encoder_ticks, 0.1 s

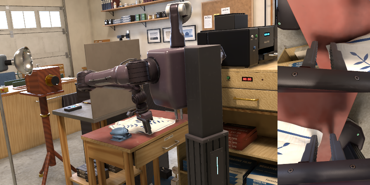R joints 95 58 -117 108 -71 1 13, 404 -274 828, -10 2 -99, -81 -58 7, 22. L joints 82 31 -105 121 -66 -13 82, 320 30 830, -3 -19 -98, 100 -7 -2, 22. Torso joints 713. Base. Camera -1012 896 1372, 83 -52 -19, -54 -84 -8
3132,2709,721,3281,1245,2058,2201,22,2986,2401,859,3425,1295,1900,2983,22,713,0,0,2048

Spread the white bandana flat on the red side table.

3166,2716,740,3285,1202,2088,2199,40,3019,2427,888,3453,1264,1943,2996,40,713,0,0,2048
